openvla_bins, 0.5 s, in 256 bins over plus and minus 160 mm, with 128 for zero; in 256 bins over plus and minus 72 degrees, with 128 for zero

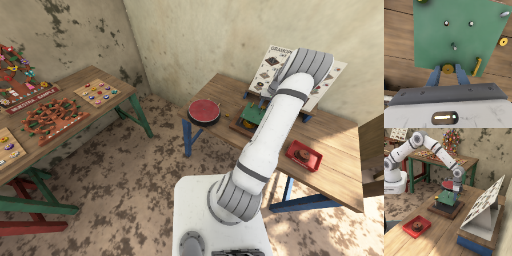R 470 -140 852, 0 59 81, -95 -25 18, 37. Base. Camera 741, 0 -58 -81

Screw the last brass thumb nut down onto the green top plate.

108 112 111 128 108 100 98 128 128 128
